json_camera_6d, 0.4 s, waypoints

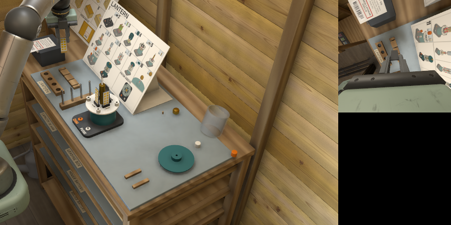R -416 -288 1651, -10 70 70, 94 -17 31, 23. Camera 1100, 8 -75 -66
{"arm": {"position": [-0.416, -0.288, 1.651], "rotation": [-0.338, -0.690, 0.640, 0.935, -0.171, 0.309], "gripper": 0.023}}

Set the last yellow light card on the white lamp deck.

{"arm": {"position": [-0.385, -0.266, 1.615], "rotation": [0.161, -0.679, 0.716, 0.984, 0.165, -0.065], "gripper": 0.017}}
